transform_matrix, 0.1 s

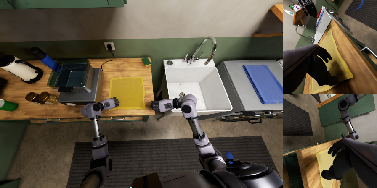R 376 -178 1031, 54 21 -82, -28 96 6, 58, tips 15 11 124, 24 83 125, 5 83 125, -14 83 121, -36 83 109. L 489 164 936, 41 -3 -91, 1 100 -3, 58, tips 15 -11 125, 24 -83 125, 5 -83 126, -14 -83 122, -36 -83 110. Base. Camera 216 -14 1712, 37 -9 -92, -24 -97 0
right matrix: -0.796 -0.280 0.536 0.376 -0.196 0.958 0.209 -0.178 -0.572 0.061 -0.818 1.031; gripper: 0.058; thumb: 0.015 0.011 0.124; index: 0.024 0.083 0.125; middle: 0.005 0.083 0.125; ring: -0.014 0.083 0.121; little: -0.036 0.083 0.109
left matrix: -0.913 0.009 0.409 0.489 -0.004 1.000 -0.029 0.164 -0.409 -0.028 -0.912 0.936; gripper: 0.058; thumb: 0.015 -0.011 0.125; index: 0.024 -0.083 0.125; middle: 0.005 -0.083 0.126; ring: -0.014 -0.083 0.122; little: -0.036 -0.083 0.110
base: 0.000 0.000 0.000

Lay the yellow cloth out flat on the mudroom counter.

right matrix: -0.796 -0.280 0.536 0.376 -0.197 0.958 0.209 -0.178 -0.572 0.061 -0.818 1.031; thumb: 0.015 0.010 0.124; index: 0.024 0.084 0.125; middle: 0.005 0.084 0.124; little: -0.035 0.083 0.109
left matrix: -0.913 0.009 0.407 0.485 -0.004 1.000 -0.029 0.170 -0.407 -0.028 -0.913 0.961; thumb: 0.015 -0.010 0.125; index: 0.024 -0.083 0.126; little: -0.035 -0.083 0.110
